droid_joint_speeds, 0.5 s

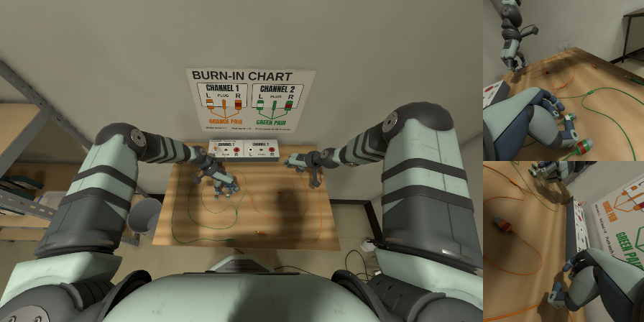R joints 105 19 -2 89 -32 2 -76, 525 -222 37, 12 -8 -99, 54 84 0, 13, tips 14 21 91, 14 57 92, 5 37 62, -9 34 56. L joints 91 10 19 72 -22 -44 -67, 414 61 22, -50 -1 -87, -9 100 4, 12, tips 14 -22 90, 14 -57 92, 5 -37 62, -8 -34 55. Torso joints 805. Base. Head 0 57. Camera 126 -1 724, 54 0 -84, 0 -100 0

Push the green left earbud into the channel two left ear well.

[0.00, 0.00, 0.00, 0.00, 0.00, 0.00, 0.00, 0.84, 0.000, 0.000, 0.000, 0.000, 0.000, 0.000, 0.000, 0.000, 0.000, 0.000, 0.000, 0.000, -0.17, -0.07, 0.02, -0.23, 0.00, -0.08, -0.01, 0.84, 0.000, 0.000, 0.000, 0.000, 0.000, 0.000, 0.000, 0.000, 0.000, 0.000, 0.000, 0.000, 0.000, 0.000, 0.000, 0.000, 0.00, 0.00]
